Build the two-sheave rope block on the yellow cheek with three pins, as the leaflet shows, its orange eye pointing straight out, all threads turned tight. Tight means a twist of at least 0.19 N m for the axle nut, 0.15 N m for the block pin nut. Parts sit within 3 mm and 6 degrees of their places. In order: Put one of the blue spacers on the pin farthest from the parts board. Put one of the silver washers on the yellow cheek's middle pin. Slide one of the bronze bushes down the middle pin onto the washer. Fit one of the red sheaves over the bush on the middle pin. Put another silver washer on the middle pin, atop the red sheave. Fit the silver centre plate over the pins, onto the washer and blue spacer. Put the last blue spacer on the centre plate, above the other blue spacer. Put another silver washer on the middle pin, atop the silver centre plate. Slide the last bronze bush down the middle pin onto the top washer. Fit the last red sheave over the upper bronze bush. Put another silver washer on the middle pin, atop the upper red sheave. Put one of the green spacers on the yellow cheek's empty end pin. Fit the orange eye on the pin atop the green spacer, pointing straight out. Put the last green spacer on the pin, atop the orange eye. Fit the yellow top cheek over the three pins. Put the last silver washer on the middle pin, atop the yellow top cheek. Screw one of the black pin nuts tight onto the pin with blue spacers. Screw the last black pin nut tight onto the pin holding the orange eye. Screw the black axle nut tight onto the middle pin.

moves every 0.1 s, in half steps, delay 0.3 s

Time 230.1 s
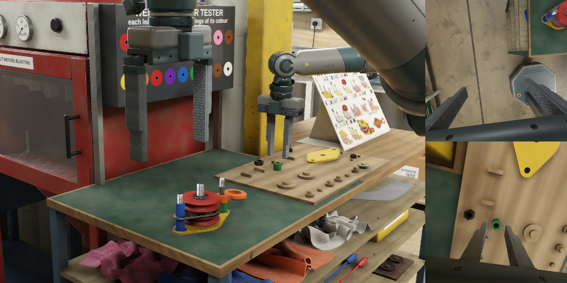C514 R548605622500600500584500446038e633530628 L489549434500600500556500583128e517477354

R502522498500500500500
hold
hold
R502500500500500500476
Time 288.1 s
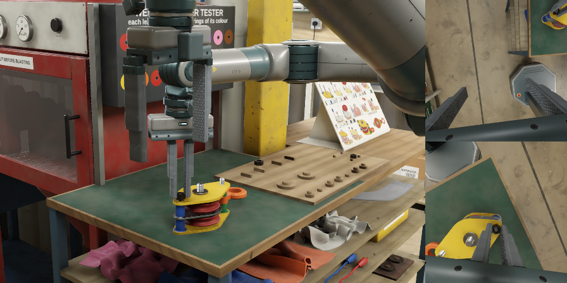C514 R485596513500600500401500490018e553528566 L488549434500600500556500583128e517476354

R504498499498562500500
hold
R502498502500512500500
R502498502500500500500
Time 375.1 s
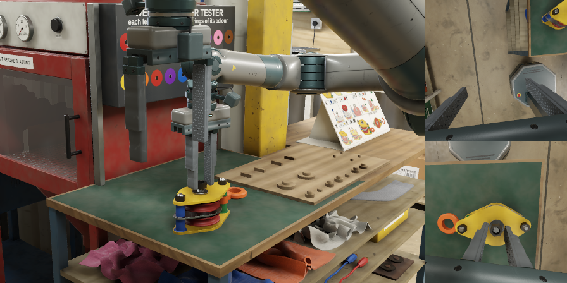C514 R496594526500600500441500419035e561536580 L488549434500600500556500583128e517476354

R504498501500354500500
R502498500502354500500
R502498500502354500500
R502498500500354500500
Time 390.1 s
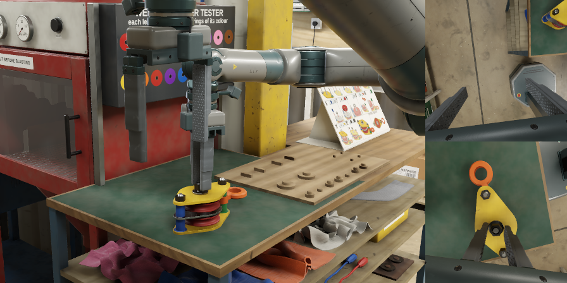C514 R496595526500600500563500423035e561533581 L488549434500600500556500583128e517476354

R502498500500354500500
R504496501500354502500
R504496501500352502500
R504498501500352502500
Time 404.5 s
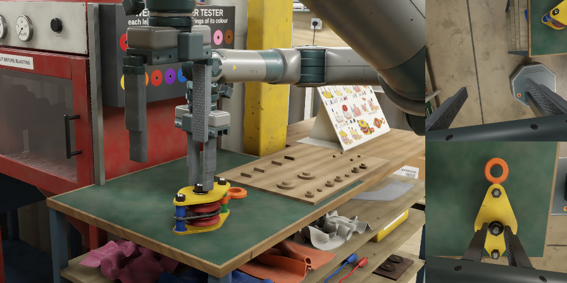C514 R496595526500600500577500436035e561532581 L488549434500600500556500583128e517476354

R502498500500354502500
R502498500500352502500
R504498501500352500500
R504498501502354500500
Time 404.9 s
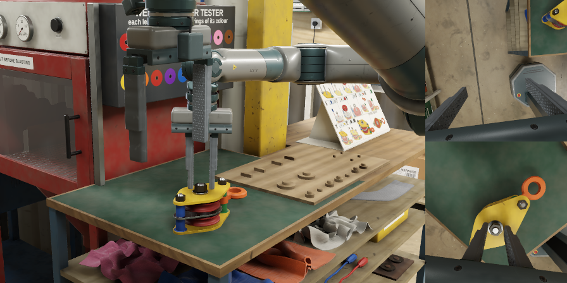C514 R496595526500600500598500521035e561530581 L488549434500600500556500583128e517476354

R504498501502358500500
R502498498502376500500
R502498500500402500500
R502498500500438500500
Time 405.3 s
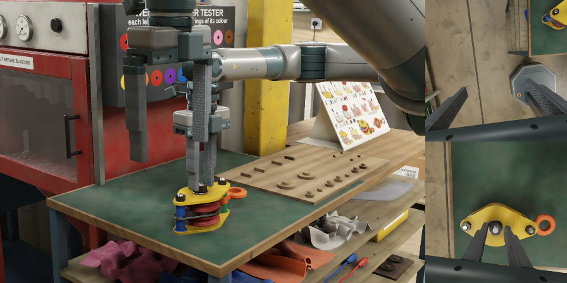C514 R496595526500600500552500585035e561529581 L488549434500600500556500583128e517476354

R504498501500468500500
hold
R504498501500496500479
hold
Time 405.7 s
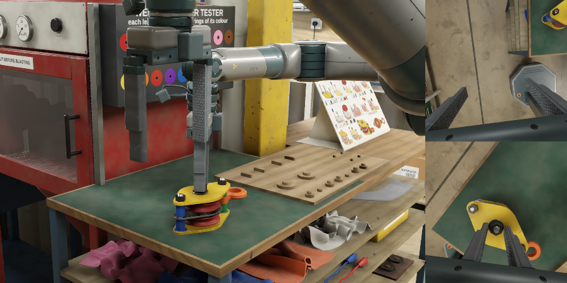C514 R496595526500600500502500600035e561529581 L488549434500600500556500583128e517476354

hold
hold
hold
hold
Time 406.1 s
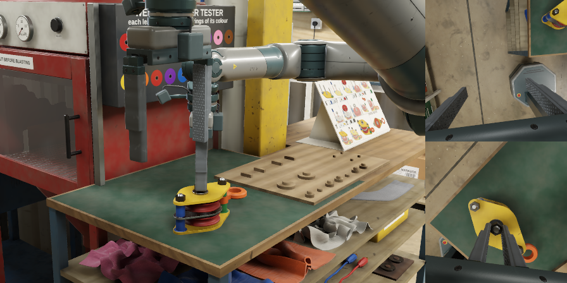C514 R496595526500600500499500600023e561529581 L488549434500600500556500583128e517476354

R502498500500522500500
R502498500500546500500
R502498500500582500500
R502498500500610502500
R502498500500628502500e502514500
R502498502500636502500
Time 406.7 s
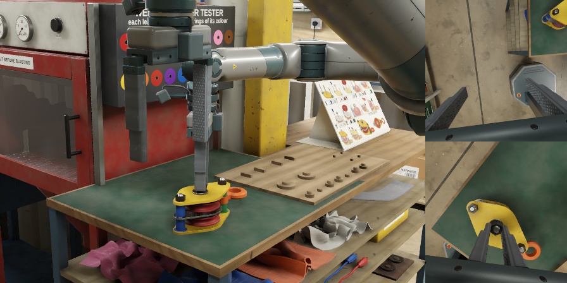C514 R496595526500600500519500598023e561529581 L488549434500600500556500583128e517476354

R504498503500638502500
R504498503500638502500
R504498503500638502500
R504498503500640502500
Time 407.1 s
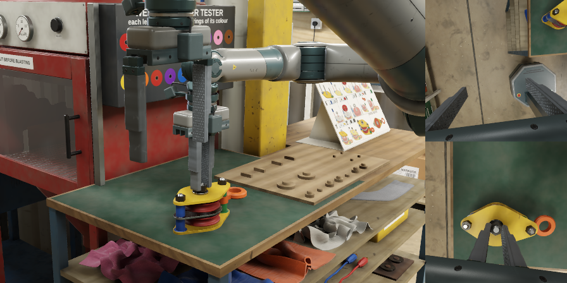C514 R496596525500600500579500561023e561530581 L488549434500600500556500583128e517477354

R504498503500640502500
R506498503500640502500
R506498503500640502500
R506498503500640502500
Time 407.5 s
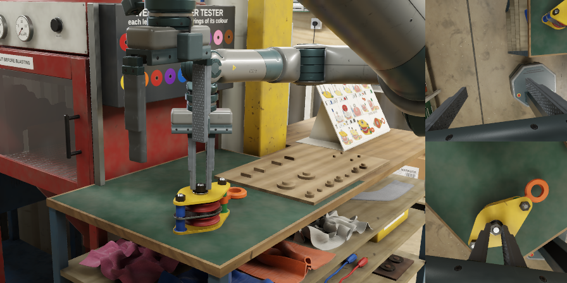C514 R495596525500600500599500490023e561531580 L488549434500600500556500583128e517476354

R506498503500640500500
R508498503500638500500
R508498503498638500500
R508500501498638500500
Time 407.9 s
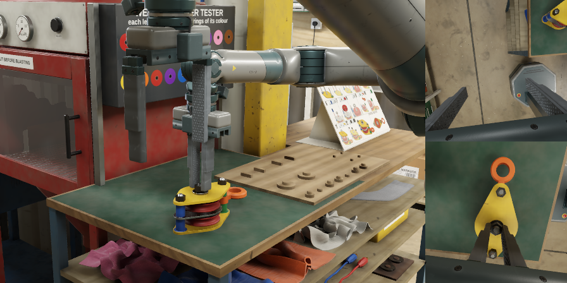C514 R495596525500600500571500430023e561532580 L488549434500600500556500583128e517476354

R508500501498640500500
R508500501498640500500e501522496
R508500501498640500500
R508500499498638500500
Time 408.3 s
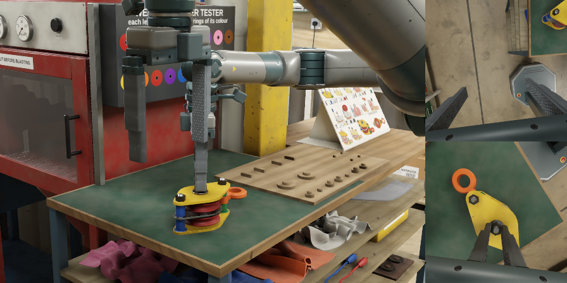C514 R495596526499600500503500400023e561534581 L488549434500600500556500583128e517476354

R508500499498638500500
R508500499498638500500
R506500499498640500500
R506500499498636500500
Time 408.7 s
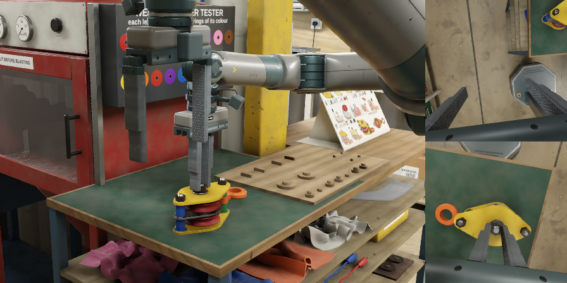C514 R495596526499600500433500426023e561537580 L488549434500600500556500583128e517476354

R506500499498618500500
R506500499498594500500
R504500499498560500500
hold
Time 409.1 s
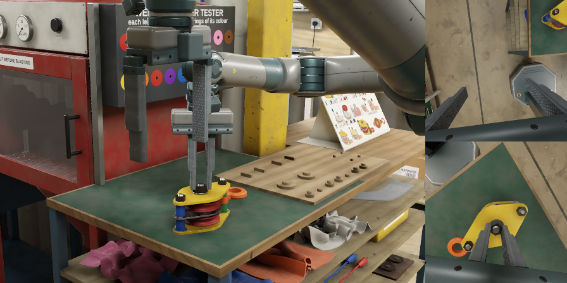C514 R495596526500600501400500501023e561539579 L488549434500600500556500583128e517476354

hold
R504500499
hold
hold
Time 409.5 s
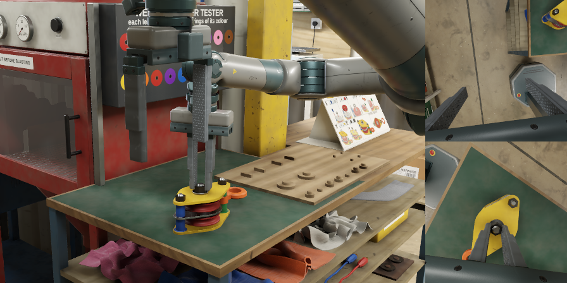C514 R495596526500600500403499525023e561540579 L488549434500600500556500583128e517476354

R504500499498504500512
hold
hold
hold
R504488501
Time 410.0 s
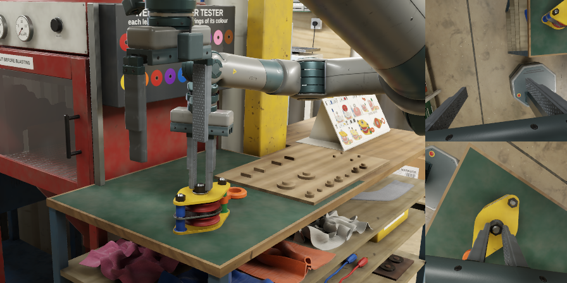C514 R496596526500600500403500525035e561540579 L488549434500600500556500583128e517476354

R504472501
R504446501500490500507e492460499
R504418501500476500500e490426500
R504398501500454500513e493408503
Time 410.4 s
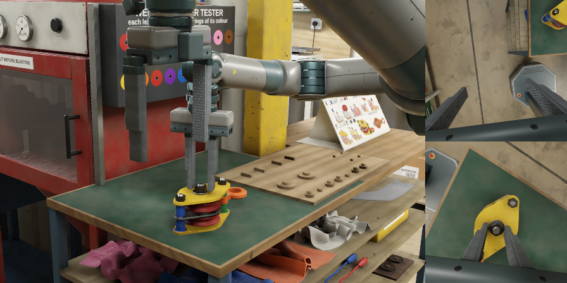C514 R496596526500600500404500527035e561540579 L488549434500600500556500583128e517476354

R504390501500434500500e494390501 Le497496504
R504392501500422500510e495400495
R504398501500420500500e499408494
R502412498500428500505e501424492
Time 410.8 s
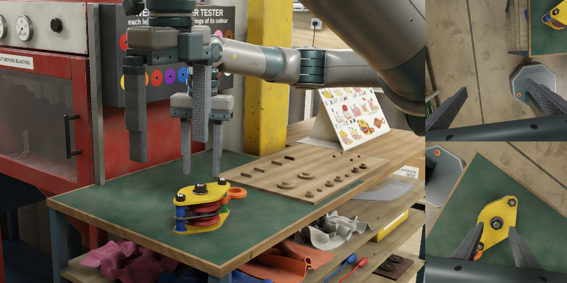C514 R496583526500600500401500512055e560527580 L488549434500600500556500583128e517476354

R502430498500444500500e501446492
R502452500500462500500
R504474501
R504488501500490500500
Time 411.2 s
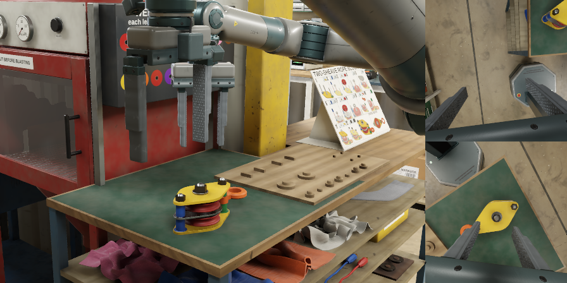C514 R496568526500600500405500470070e560514579 L488549434500600500556500583128e517476354

hold
hold
hold
hold
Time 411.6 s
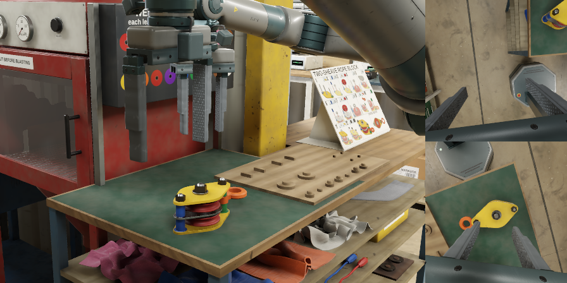C514 R496564526500600500409500458070e560512579 L488549434500600500556500583128e517476354

hold
hold
hold
hold
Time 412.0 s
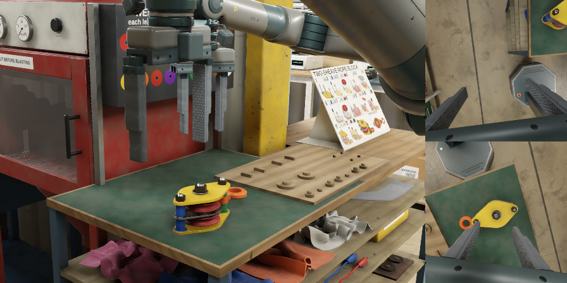C514 R496563526500600500409500458070e560512579 L488549434500600500556500583128e517476354

hold
hold
hold
hold
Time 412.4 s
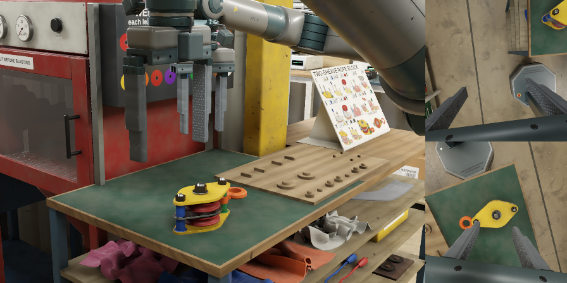C514 R496563526500600500409500458070e560512579 L488549434500600500556500583128e517476354

done
